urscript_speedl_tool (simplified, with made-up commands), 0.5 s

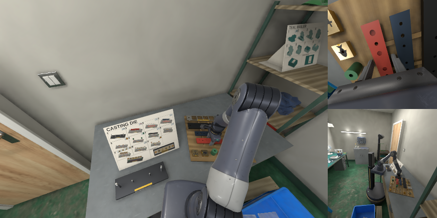R 337 733 405, 0 100 0, 1 0 100, 52. Base. Head 9 45. Camera 765, 0 71 71, 100 0 0

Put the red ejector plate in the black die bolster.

speedl(in_tool([0.000, -0.001, 0.001, 0.00, 0.00, 0.00]), a=5)
rq_move(186)
set_base([0.000, 0.000, 0.000])
set_head([0.00, 0.00])
